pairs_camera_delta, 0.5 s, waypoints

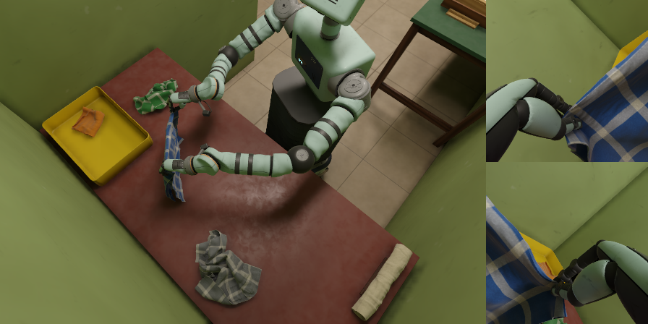R -282 -209 1131, -50 36 79, -87 -18 -47, 0, tips 14 31 104, 18 40 105, 4 34 103. L -276 34 1022, -50 37 78, 86 17 47, 0, tips 16 -35 104, 19 -46 107, 4 -35 101. Base. Camera 1178, 1 -40 -91

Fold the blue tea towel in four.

R: position x=+50 y=+16 z=+37 rotation rx=+0.1 ry=+0.1 rz=-0.1 grip=+1 thumb thumb_x=+4 thumb_y=+35 thumb_z=-20 index index_x=-5 index_y=-24 index_z=-16 middle middle_x=+1 middle_y=-8 middle_z=-5 | L: position x=+50 y=+16 z=+37 rotation rx=+0.2 ry=+0.1 rz=+0.0 thumb thumb_x=+2 thumb_y=-33 thumb_z=-21 index index_x=-5 index_y=+30 index_z=-17 middle middle_x=+0 middle_y=+4 middle_z=-4 | base forward=+0 left=+1 turn_left=+0.0
